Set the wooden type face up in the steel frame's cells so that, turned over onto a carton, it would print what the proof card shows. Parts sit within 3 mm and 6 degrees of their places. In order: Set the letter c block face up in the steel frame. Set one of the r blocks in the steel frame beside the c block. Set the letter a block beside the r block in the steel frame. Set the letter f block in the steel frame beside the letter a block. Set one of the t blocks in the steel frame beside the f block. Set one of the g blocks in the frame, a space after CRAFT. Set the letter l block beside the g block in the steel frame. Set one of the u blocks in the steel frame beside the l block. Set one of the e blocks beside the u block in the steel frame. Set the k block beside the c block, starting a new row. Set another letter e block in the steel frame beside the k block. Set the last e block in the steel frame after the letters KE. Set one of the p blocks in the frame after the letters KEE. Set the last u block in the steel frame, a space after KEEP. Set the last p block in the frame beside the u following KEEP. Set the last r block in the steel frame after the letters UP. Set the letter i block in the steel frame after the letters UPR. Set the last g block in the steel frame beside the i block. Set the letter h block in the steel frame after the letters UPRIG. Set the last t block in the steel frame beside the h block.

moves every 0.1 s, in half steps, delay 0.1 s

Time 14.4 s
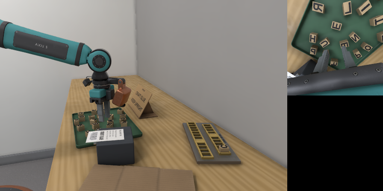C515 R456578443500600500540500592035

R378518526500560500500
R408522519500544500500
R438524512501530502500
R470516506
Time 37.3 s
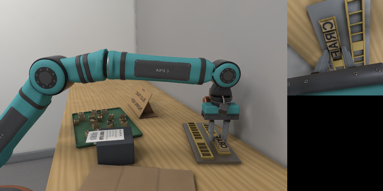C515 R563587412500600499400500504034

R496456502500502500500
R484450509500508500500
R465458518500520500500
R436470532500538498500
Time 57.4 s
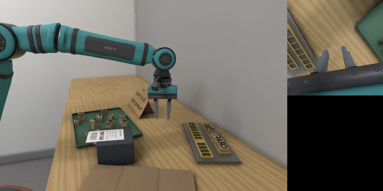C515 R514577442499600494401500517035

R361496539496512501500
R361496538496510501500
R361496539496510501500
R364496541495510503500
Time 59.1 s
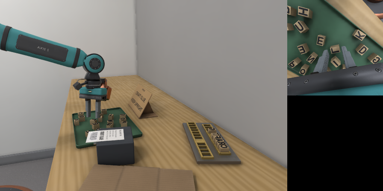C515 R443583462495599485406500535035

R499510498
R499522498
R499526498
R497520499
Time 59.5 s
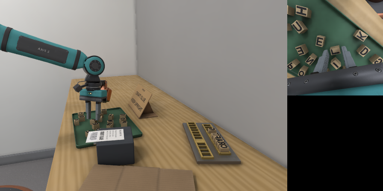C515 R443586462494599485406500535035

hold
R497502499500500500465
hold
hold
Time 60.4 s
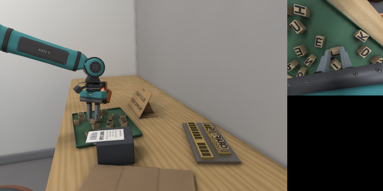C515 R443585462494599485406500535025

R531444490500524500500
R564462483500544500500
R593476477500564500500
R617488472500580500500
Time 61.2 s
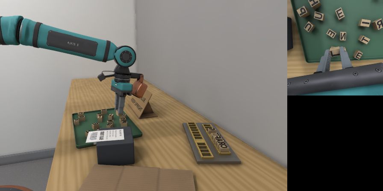C515 R476575454485599494458500591025

R633498471500590500500
R633498471500592500500
R634498470498592498500
R634498469498592498500
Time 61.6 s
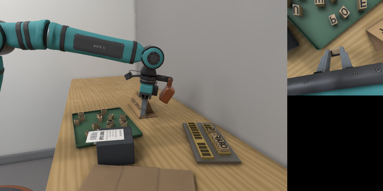C515 R501575449484599503517500599025

R635498470500590498500
R635498471499590498500
R637498470499592498500
R636500469500592500500
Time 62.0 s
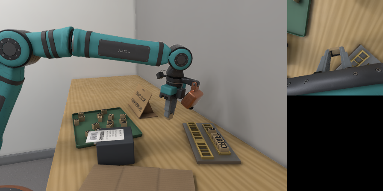C515 R528575443488599511570501572025

R634504469501590498500
R628506470501586498500
R615508473499578497500
R587510479501560498500
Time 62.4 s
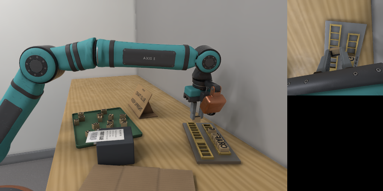C515 R550576437495599515596501528025

R558512489500540498500
R526506496500522500500
R508500498
hold
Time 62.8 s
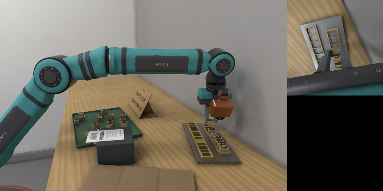C515 R564579434500599516600500496025

hold
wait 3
R496496504
hold
hold
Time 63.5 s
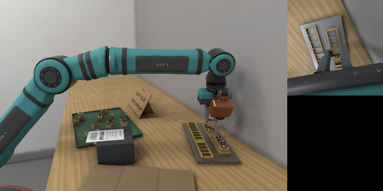C515 R564578434500599516600500496025

hold
R498512502500500498500
R498526502498498498500
R498532502
R498526502
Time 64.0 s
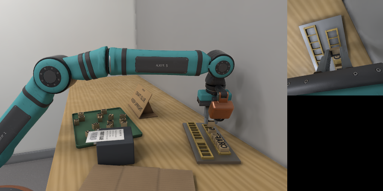C515 R564581434501599515600500497025

R496518502
R496512502
R498504500
R498500500500500500510
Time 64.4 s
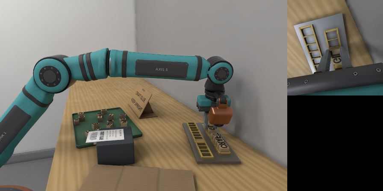C515 R564585435501599515600500497025

hold
hold
hold
R498492502
R498474502
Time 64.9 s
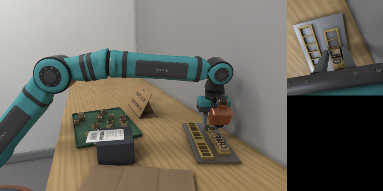C515 R564586435501599515600500497035

R494456500
R480452501500494500500
R460462501498486500500
R428474501494472500500
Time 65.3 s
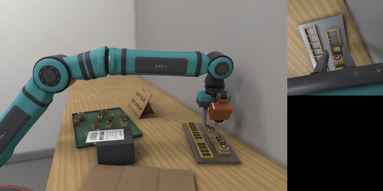C515 R563580435500599515600500498035

R398482501490458498500
R372488501486448497500
R361494501486444496500
R358496501486442497500
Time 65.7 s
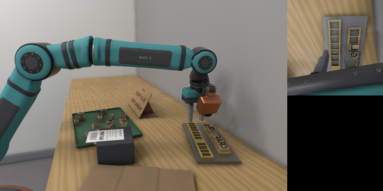C515 R546577435498600509597499522035

R357496499487442496500
R358496501488442493500
R357496505489442491500
R358496504490442490500
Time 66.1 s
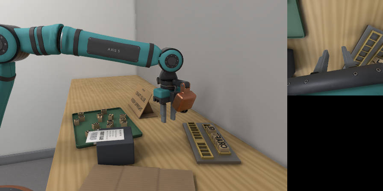C515 R519577435500600501582500557035

R360496504489442491500
R361496503490442490500
R360496504491442489500
R360500505494442487500
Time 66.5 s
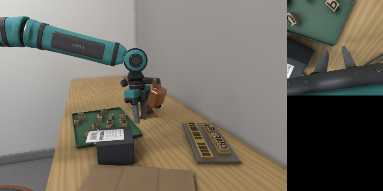C515 R493577435508600495554500584035

R361506505495442487500
R369512505497446488500
R381516506497450490500
R409520505498462492500
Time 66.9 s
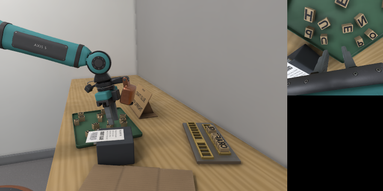C515 R467578436518598496519500598035

R438522505499474494500
R468516502
hold
hold
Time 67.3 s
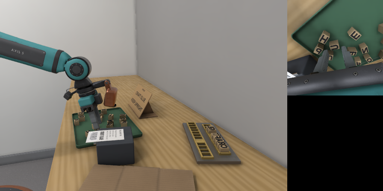C515 R454583437523597500500501600035

hold
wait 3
R500498500
hold
hold
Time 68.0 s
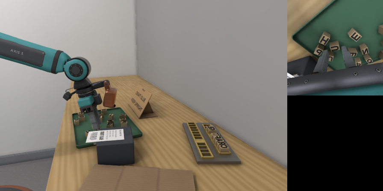C515 R454583437522597500500500600035

R498498498
hold
R498500500
R498510500500498500500
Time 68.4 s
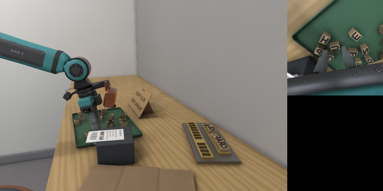C515 R454583437522597500500500600035

R498522500
R498526500
R498520500
R498510500
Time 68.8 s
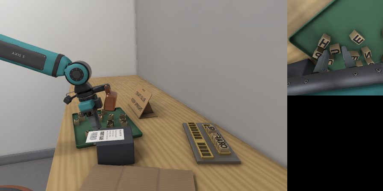C515 R454587437522597500499500600035

R498502500500500500465
hold
R498498500
hold
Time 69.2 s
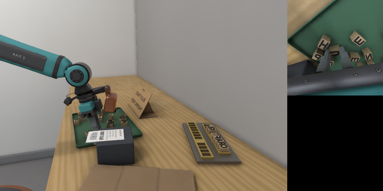C515 R454588437522598500499500600025

R498494500
R498470500
R500446500
R514436500500494500500
R534444500500486500500
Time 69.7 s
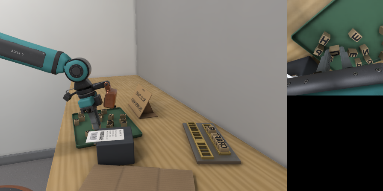C515 R454582437522597500499500600025

R568462501500472500500
R598476503500462500500
R624488504500452500500
R635494505500448498500
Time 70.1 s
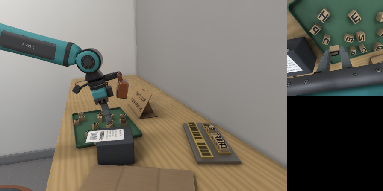C515 R468575437521598504480500598025

R637498504500444498500
R637498504501444498500
R639498505501444498500
R639498504501446498500
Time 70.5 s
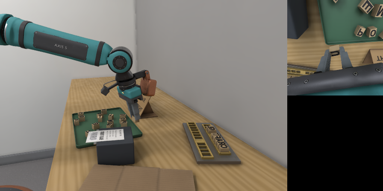C515 R495575438519598512446500584025

R637498504501446498500
R636498504500444500500
R636496504500444500500
R636498506500444500500
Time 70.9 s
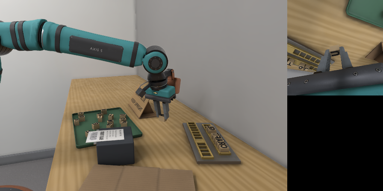C515 R521575439513598518419500559025

R636500506502446499500
R634502505501446497500
R628506504499448498500
R617508504499452498500
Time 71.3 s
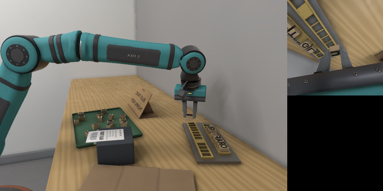C515 R547575439506597522404500527025

R589510502500464500500
R557510502500476500500
R524504502
R506498504500496498500
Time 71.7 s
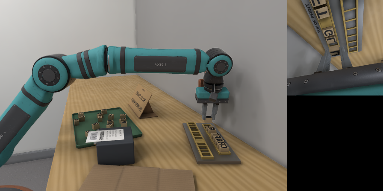C515 R563578440501597522400500505025

hold
hold
R498498500
R498506500
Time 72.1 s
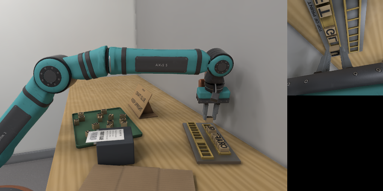C515 R564578440501597522400500504025

R498520500502498500500
R498532500504498500500
R498532500
R498524500
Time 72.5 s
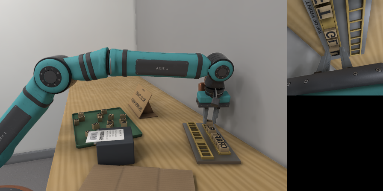C515 R564583440501597524400500503025

R498514500
R498508500
hold
R496500502500500500510
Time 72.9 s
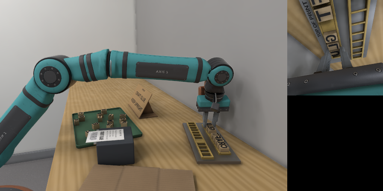C515 R564586440501597524400500503025

hold
hold
R498496500
R498484500
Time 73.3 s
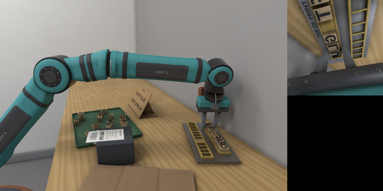C515 R564586440501597524400500503035

R498464500
R490452504
R476454509500502500500
R449466522502502500500
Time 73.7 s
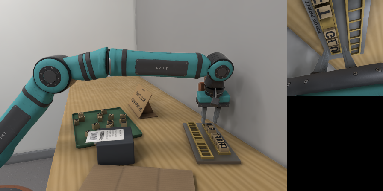C515 R563581440501597524400500503035

R419476533502502500500
R394482544504504500500
R378488551504504500500
R370492552506504500500
